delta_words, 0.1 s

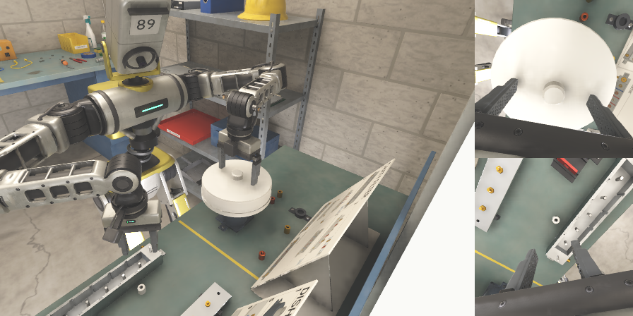R -199 535 438, 0 100 0, -99 0 -16, 54. L 21 482 673, 0 100 0, 77 0 -64, 110. Base. Camera 668, 2 54 84, 100 -4 0

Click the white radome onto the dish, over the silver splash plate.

R right 0 L right 3 up 22 away 6 tipaway 0 open 1
